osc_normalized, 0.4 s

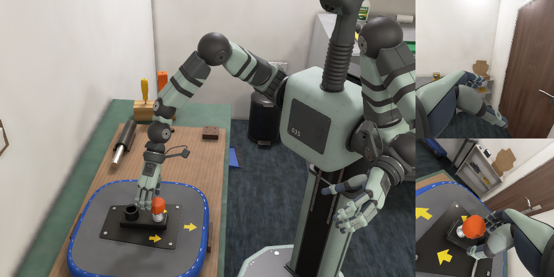R 560 -181 165, 3 -1 -100, 80 60 2, 59, tips 13 4 105, 18 77 105, 3 75 105, -11 74 103. L 433 310 469, 75 -47 -47, -61 -76 -23, 81, tips 13 10 103, 18 -89 104, 3 -89 105, -11 -90 102. Base. Camera 944 594 992, -49 -65 -58, -81 59 2

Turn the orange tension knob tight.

[-0.006, 0.209, -0.003, 0.000, 0.000, 0.000, -0.19, 0.000, 0.000, 0.000, -0.001, 0.002, 0.003, 0.000, 0.000, 0.000, -0.002, 0.008, 0.004, 0.003, -0.002, -0.001, 0.000, 0.000, 0.000, -1.00, 0.000, 0.000, 0.000, 0.000, 0.000, 0.000, 0.000, 0.000, 0.000, 0.000, 0.000, 0.000, -0.001, -0.002, -0.003]
